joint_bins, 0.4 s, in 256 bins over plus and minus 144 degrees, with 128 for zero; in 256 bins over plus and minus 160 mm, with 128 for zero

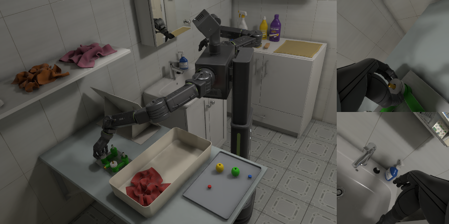R joints 92 131 -83 127 -101 63 -155, 273 -536 206, 0 0 -100, 90 -43 0, 81, tips 13 -10 103, 18 89 104, 3 90 105, -11 90 102, -24 88 86. L joints 94 71 -116 76 58 -57 80, 532 576 61, -1 0 -100, -53 -85 1, 30, tips 13 -18 104, 20 -60 105, 5 -61 105, -8 -33 53, -17 -33 47. Torso joints 745. Base. Camera -318 1432 1038, 37 -75 -55, -92 -37 -11

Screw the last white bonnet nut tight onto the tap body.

128 128 128 128 128 128 128 255 128 128 128 128 128 128 128 128 128 128 128 128 128 128 128 125 130 131 120 164 142 64 47 129 127 128 128 129 128 128 129 128 128 128 126 128 128 126 128 128 128 128
